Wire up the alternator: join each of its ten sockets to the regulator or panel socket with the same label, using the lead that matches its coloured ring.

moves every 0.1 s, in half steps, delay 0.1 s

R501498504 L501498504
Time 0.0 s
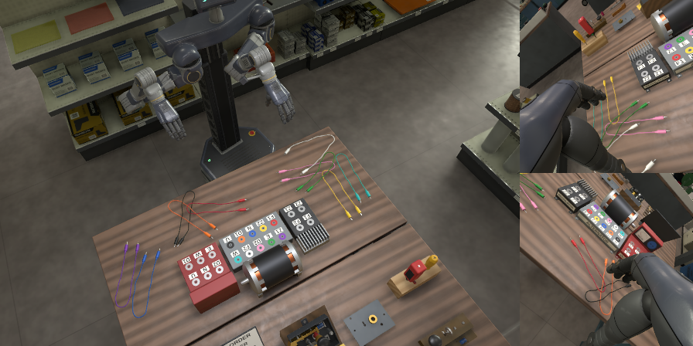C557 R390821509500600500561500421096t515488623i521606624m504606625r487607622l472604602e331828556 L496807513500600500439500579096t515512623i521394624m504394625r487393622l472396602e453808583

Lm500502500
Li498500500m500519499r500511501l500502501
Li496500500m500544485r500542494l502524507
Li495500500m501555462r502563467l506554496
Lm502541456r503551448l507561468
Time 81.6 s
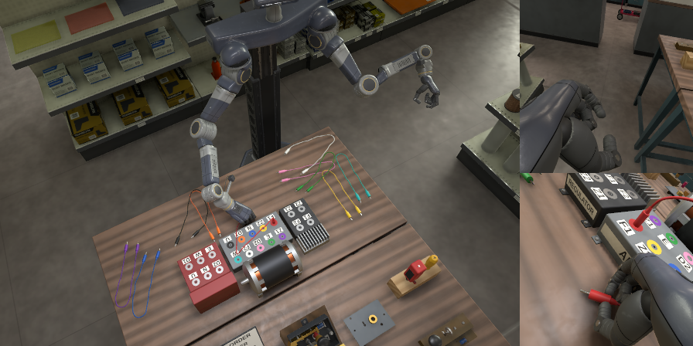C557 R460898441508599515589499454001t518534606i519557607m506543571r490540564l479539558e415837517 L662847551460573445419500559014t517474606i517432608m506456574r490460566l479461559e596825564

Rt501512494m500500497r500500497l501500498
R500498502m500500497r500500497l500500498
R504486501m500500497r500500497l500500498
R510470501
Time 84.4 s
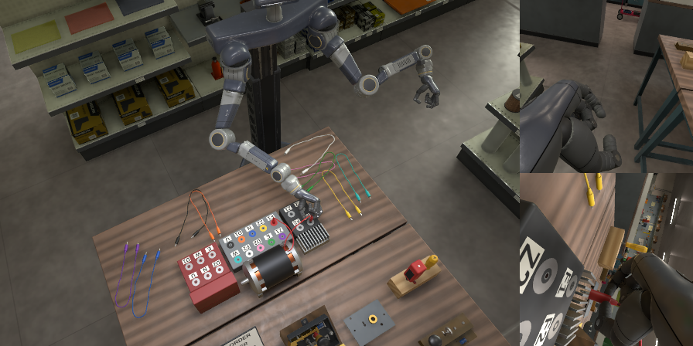C557 R530874423506550414600500507001t518535606i519557607m506545562r490543556l478541551e436840507 L662847551460573445419500559014t517474606i517432608m506456574r490460566l479461559e596825564

R497516505t503519489i504482488
R498512502499500496500t503520488i504481487
R498510502
R496512503m500500499
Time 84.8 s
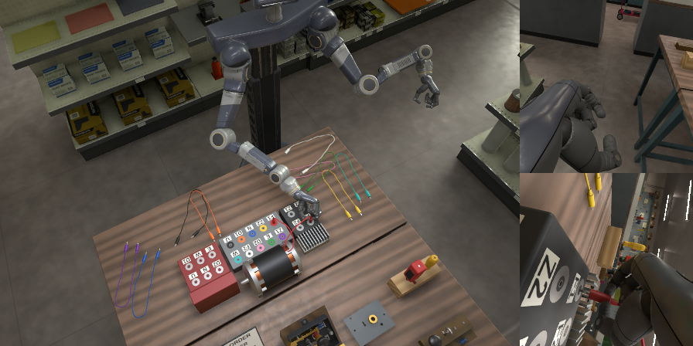C557 R530877423508550413600495506001t518535606i519557608m506545563r490543556l478541551e437842509 L662847551460573445419500559014t517474606i517432608m506456574r490460566l479461559e596825564

R496514503
R496516503
R496514503
hold
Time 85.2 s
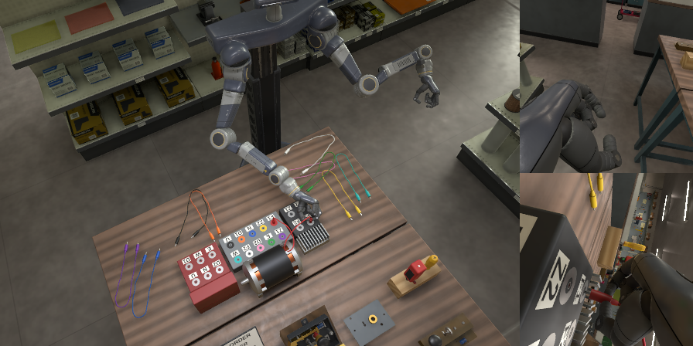C557 R530879424508549413600494506001t517535606i519557608m506545562r490543556l478541551e437843509 L662847551460573445419500559014t517474606i517432608m506456574r490460566l479461559e596825564

hold
hold
hold
R496506503t502514492i503486492
R499504504t501504498i501495498
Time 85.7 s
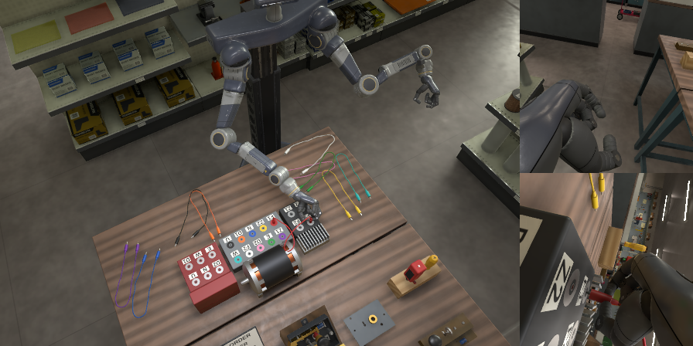C557 R530879424508549413600494506001t517535606i518557608m506545562r490543556l478541551e437843510 L662847551460573445419500559014t517474606i517432608m506456574r490460566l479461559e596825564

R499502504t500499500i500501500
R498496502500500502500t500498500i500502500
R496484503501500506500t500496502i499503500
R499470504499500510500t500495501i499504499m500500501
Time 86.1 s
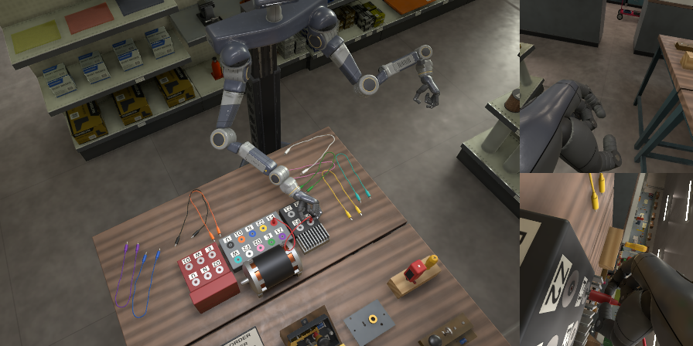C557 R530878424507550414600497506005t517533606i518560608m506545562r490543556l478541551e437842509 L662847551460573445419500559014t517474606i517432608m506456574r490460566l479461559e596825564

R499476504t500495500i499505499m500499505r500499502l501498503
Rt501499499i500504500m500499506r500498506l501498505
Rm500500506r500498505l500499504
Rm500500506r500498504l500500502
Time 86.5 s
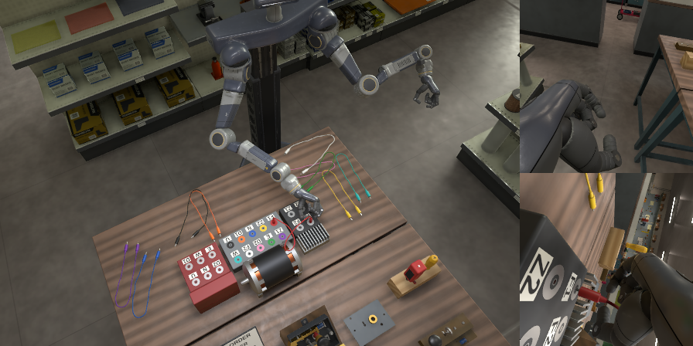C557 R530875425506550414600500506010t518529606i518564608m506544568r490541560l478540555e436841508 L662847551460573445419500559014t517474606i517432608m506456574r490460566l479461559e596825564

R498498500t500504500i500496500m500499506r500499506l500499504
R498498498t500505500i500495500l501499504
R497498496i500495500
R500500498i501495500
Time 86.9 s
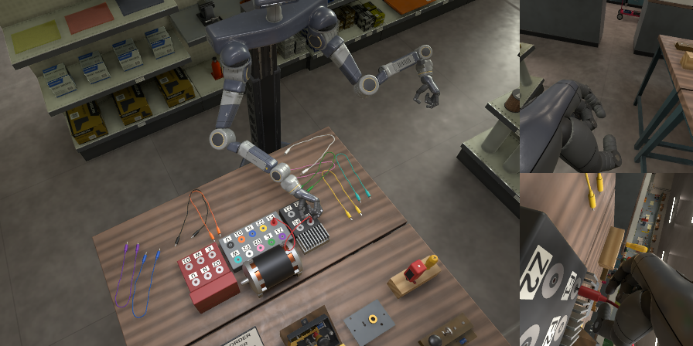C557 R530875424506550414600500506003t518534606i518560608m506543574r490540566l479539559e436841508 L662847551460573445419500559014t517474606i517432608m506456574r490460566l479461559e596825564

Ri501495500
R498500502t500501500i501495500
Rt500502500i500495500
Rt500503500i500495500
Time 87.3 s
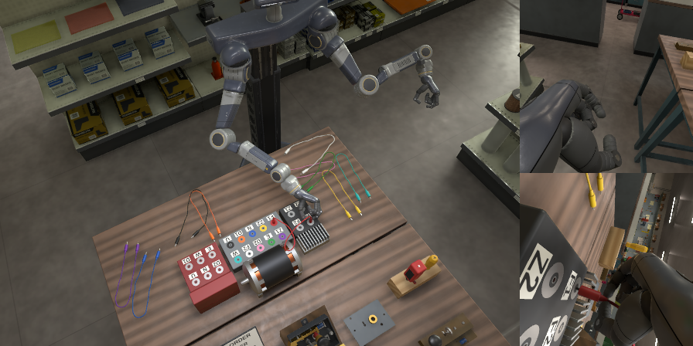C557 R530875424506550414600500506000t518535607i519555608m506543574r490540566l479539559e436841508 L662847551460573445419500559014t517474606i517432608m506456574r490460566l479461559e596825564

R498500502t500499500i500499500
Rt501508496i502492495m500500499r500500498l500501499
Rt502516490i503485489m500500497r500500497l501500498
R498502502t503521486i504481485l501500497
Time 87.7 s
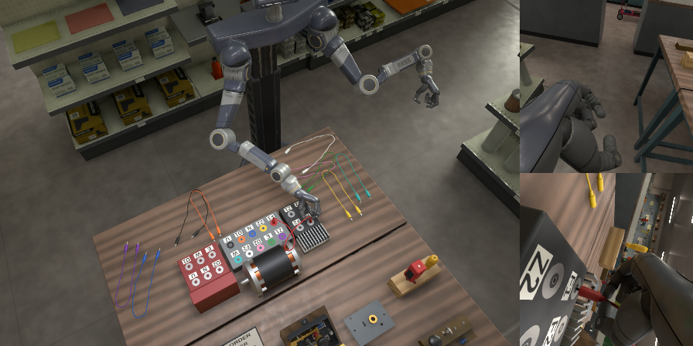C557 R530875424506550413600500506000t518537606i520553608m506543573r490540565l479539558e437841508 L662847551460573445419500559014t517474606i517432608m506456574r490460566l479461559e596825564

R496506503t503520488m500500497r500500497l501500497
R496510503i504481486m500500497r500500497
R495514505t503519488m500500497r500500497l500500498
R494518503m500500497r500500497l500500498
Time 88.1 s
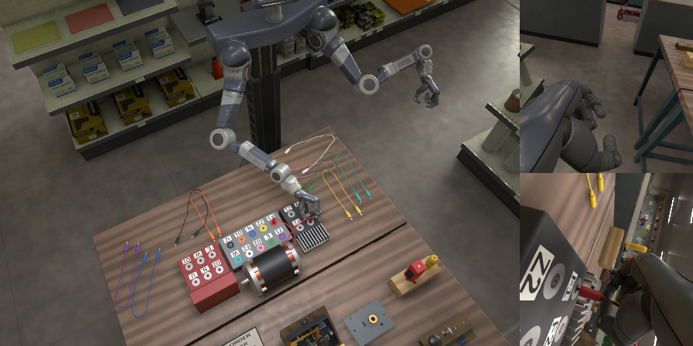C557 R530876424506549413600499506000t517538606i519553608m506543569r490540561l479539555e437841508 L662847551460573445419500559014t517474606i517432608m506456574r490460566l479461559e596825564

R492522503m500500497l500501498
R492526501t504519488m500500497r500501497l500501498
R490530501
R490532501m500501497r500501498l500501498
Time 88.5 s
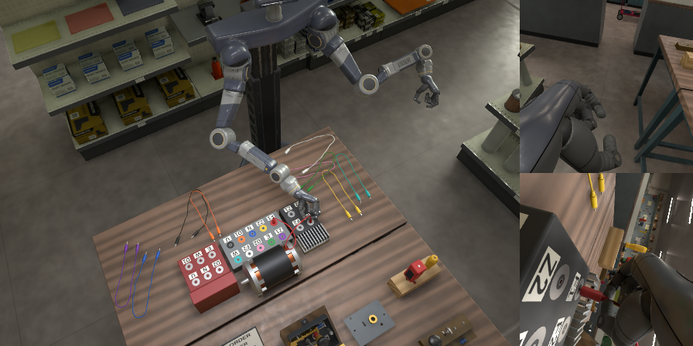C557 R530877424507549413600498507000t516538605i519553608m506543565r490541558l479540553e437842509 L662848551460573445419500559014t517474606i517432608m506456574r490460566l479461559e596825564

R488530502
hold
Rm500501499r500501499l500501499
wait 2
R494510501r499502499
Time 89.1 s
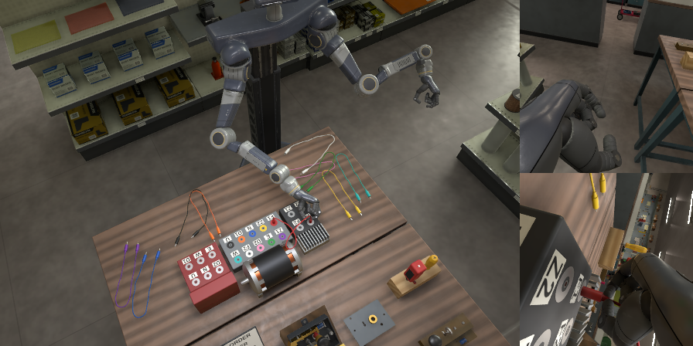C557 R530877424507549413600498507000t515538605i519554608m506545563r490542556l478542551e437842509 L662848551460573445419500559014t517474606i517432608m506456574r490460566l479461559e596825564

R498494500t505518489r499501500
R500490500t504512493i503487490m500499503r500500501l500499501
R498490502t501500498i500501497m500499507r500498506l501499503
R497490505t500491501i498512500m500500507l501498507
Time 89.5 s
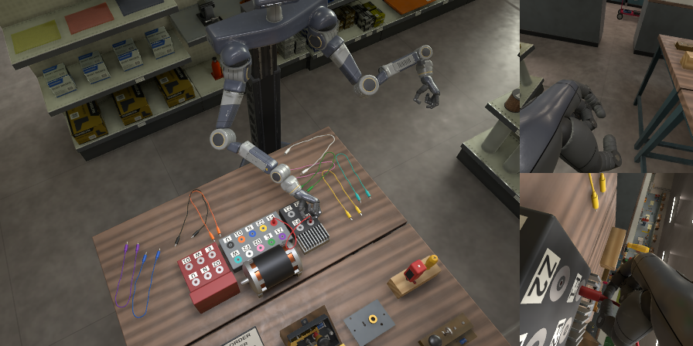C557 R530877424505550414600500506000t517538605i519553608m506544564r490542557l478541551e437842508 L662848550460573445420500559014t517474606i517432608m506456574r490460566l479461559e596825563

R498488502t500489501i498513500m500500504r500499504l501499505
R498490502t499489502i498512501m500500502r500500502l500499502
R498490502t500496501i500504500m500500502r500500502l500500502
R497482508m500499504r500500502
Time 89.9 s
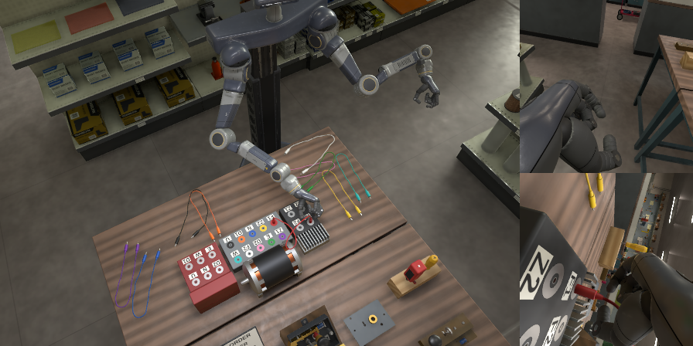C557 R530875424506550413600500506014t517527606i517567608m507544570r490541562l478540557e436841508 L662847551460573445419500559014t517474606i517432608m506456574r490460566l479461559e596825564

R498470514500502500500t500501500i500499500r500500502
R499454522506510501500r500500502l500500501
R498438531512522500500r500500502
R489428534518536499500
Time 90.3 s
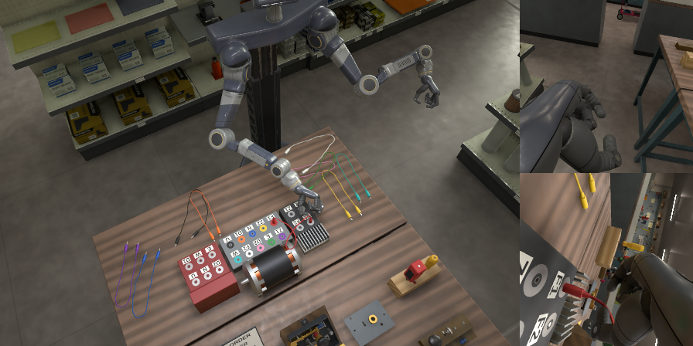C557 R530867428501553415600500501013t517527607i517566608m507543574r490541565l478540559e437843510 L662847551460573445419500559014t517474606i517432608m506456574r490460566l479461559e596825564

R474426532524546497500l501499501e535504491
R455432526525550494500
R438444519525552492500
R424462509525552490500
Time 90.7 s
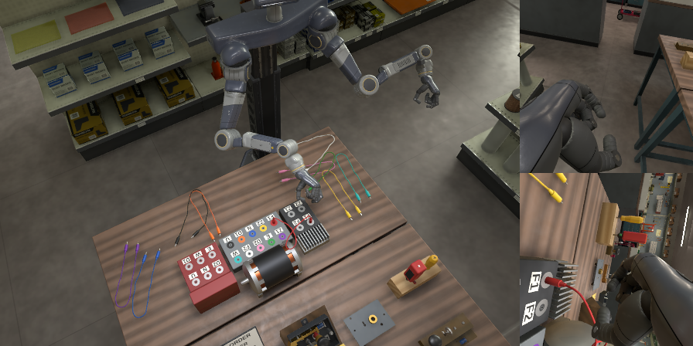C557 R522853435477567429595499468013t517528607i517566608m507543574r490541566l479539560e443843508 L662848551460573445419500559014t517474606i517432608m506456574r490460566l479461559e596825564

R415478502525550488500
R413488496522550487500
R410494492520550483500
R410496492520550481500e488498502
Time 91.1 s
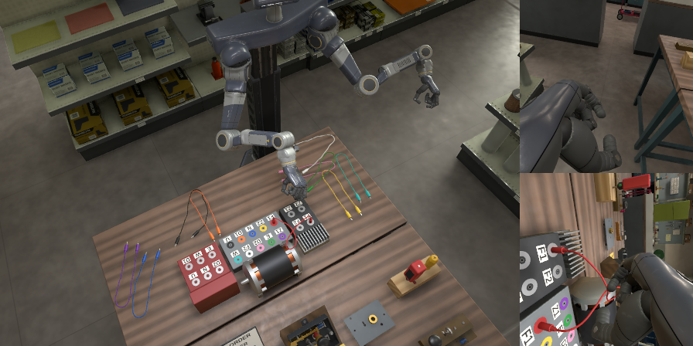C557 R501849435461582457573499432013t517528607i517566608m507543574r490541566l479539560e443844508 L662847551460573445419500559014t517474606i517432608m506456574r490460566l479461559e596825564

R408498493518550481500
R408498493515550480500
R408500493515550478500
R408502493511550476500
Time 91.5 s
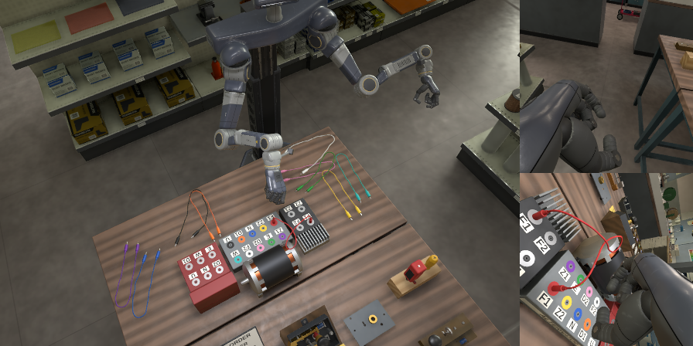C557 R484849435463591480546499411013t517528607i517566608m507543574r490541566l479539560e440844510 L662847551460573445419500559014t517474606i517432608m506456574r490460566l479461559e596825564

R408504495509550477500
R406506495507550475500
R406508495503550475500e482508517
R409512497500550474500e481510521
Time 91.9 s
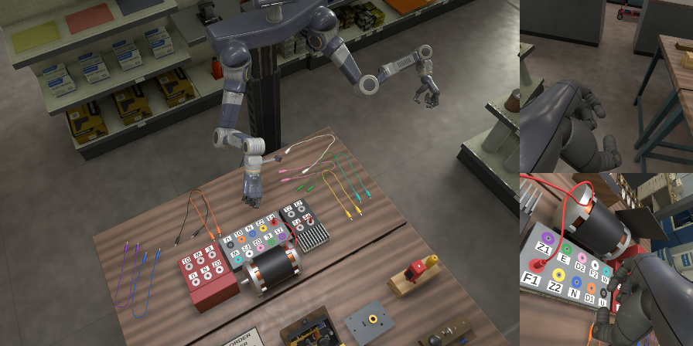C557 R464850434478597497510499400013t517528607i517566608m507543574r490541566l479539560e437846514 L662847551460573445419500559014t517474606i517432608m506456574r490460566l479461559e596825564

R409516497498550474500
R409520499496548474500
R413528500494548475500
R419538499491550477500
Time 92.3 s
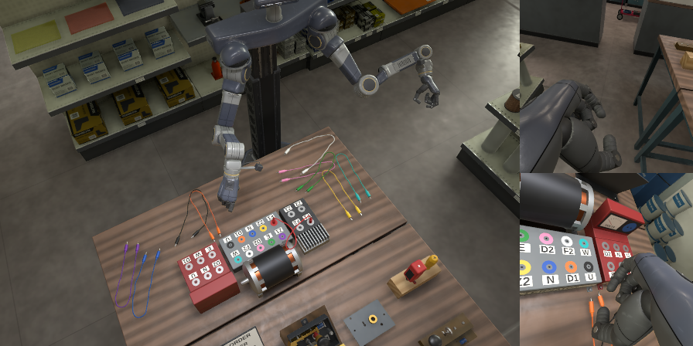C557 R445855434498600500472500404013t517528607i517566608m507543574r490541566l479539560e435850520 L662847551460573445419500559014t517474606i517432608m506456574r490460566l479461559e596825564

R425550500489550477500
R438564503487550478500
R450574505483550480500
R464580505481548480500
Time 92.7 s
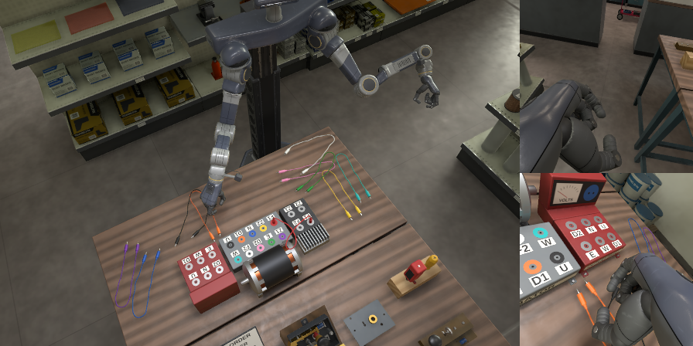C557 R431867433514599489438500421013t517528607i517566608m507543574r490541566l479539560e438856530 L662847551460573445419500559014t517474606i517432608m506456574r490460566l479461559e596825564

R475584506481548482500
R485578506480550485500
R491570505478548487500
R493556505481540491500
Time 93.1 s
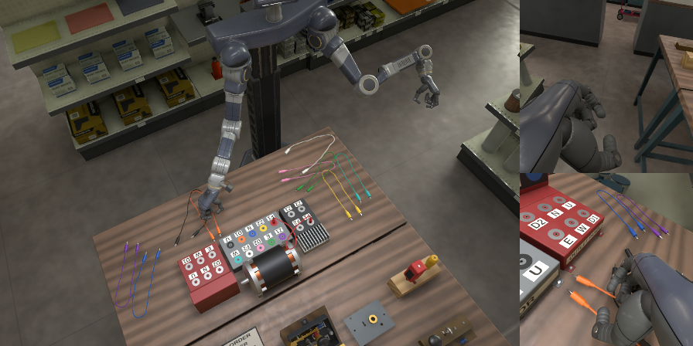C557 R426884433518593469414500449013t517528607i517566608m507543574r490541566l479539560e445861540 L662847551460573445419500559014t517474606i517432608m506456574r490460566l479461559e596825564

R497540505485528494500
R498520502492516497500
hold
hold
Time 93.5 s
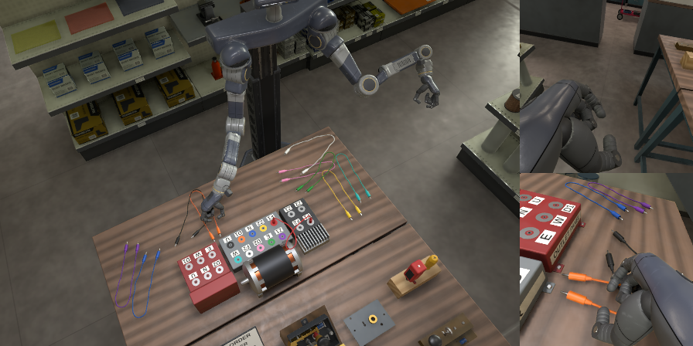C557 R426892433515589458406499465013t517528607i517566608m507543574r490541566l479539560e447862542 L662847551460573445419500559014t517474606i517432608m506456574r490460566l479461559e596825564

R510500472e486490472
R521502447t500504499i500497499r500500499l500500499e481484448
R515512460t500501500i500499500r500499500l500501500
R506524487t501505498i501496498m500500499r500500499l500501499
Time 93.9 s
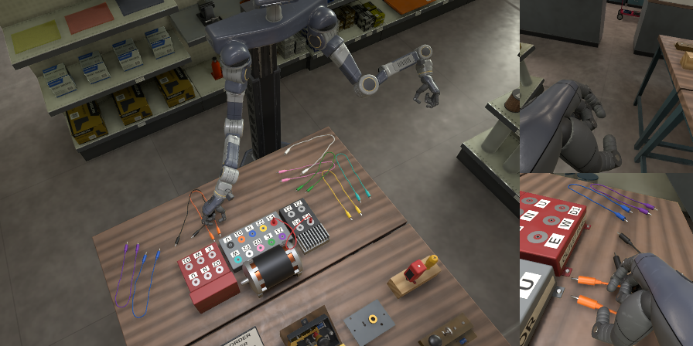C557 R428892426515589458406499465010t517529606i518565607m507543574r490540566l479539559e445859535 L662847551460573445419500559014t517474606i517432608m506456574r490460566l479461559e596825564

R498526502t500499500i500500501m500500501r500500501l500500501
R499524504t500502499i500497499m500500499r500500499l500500499
R500516500t500498501i500501501m500501501r500500501l500500501
R501508496t500502501i500497501
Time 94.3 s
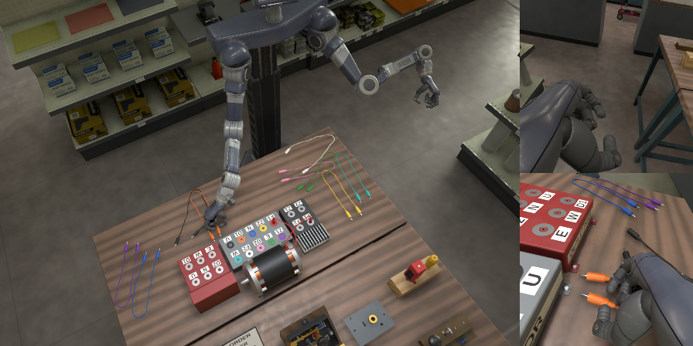C557 R429898426515589458406499465008t517531606i518563607m507543573r490540566l478539559e445860536 L662847551460573445419500559014t517474606i517432608m506456574r490460566l479461559e596825564

R499506496t500503501i500496501
R500510498t500504500
Rt500504500i501495500
Ri501495500
